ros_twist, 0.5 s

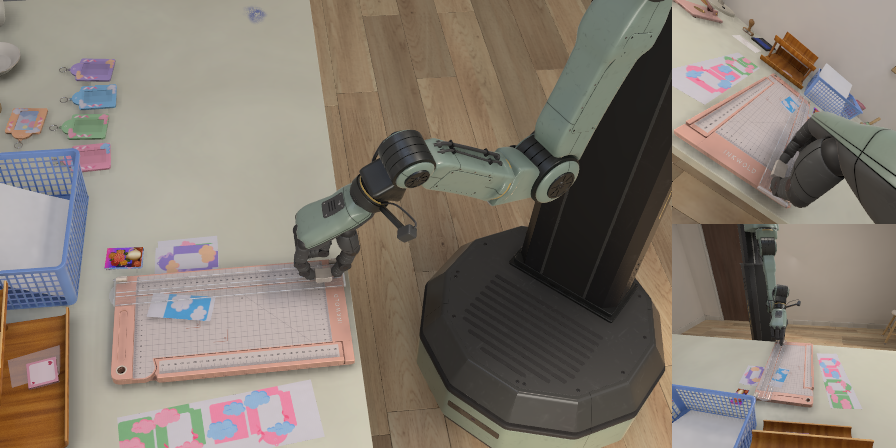R 565 -219 39, 1 -1 -100, 72 -70 2, 12, tips 19 35 148, 20 79 150, 8 53 82, -13 49 73. Camera 1242 338 1173, -51 -40 -76, -63 78 1

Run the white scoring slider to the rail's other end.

twist: {linear: {x: 0.121, y: -0.116, z: 0.002}, angular: {x: -0.05, y: -0.05, z: 0.00}}
gripper: {position: 0.015}
thumb: {thumb_x: -0.001, thumb_y: -0.007, thumb_z: 0.001}
index: {index_x: 0.000, index_y: 0.007, index_z: 0.000}
middle: {middle_x: 0.000, middle_y: 0.000, middle_z: 0.000}
ring: {ring_x: 0.000, ring_y: 0.000, ring_z: 0.000}
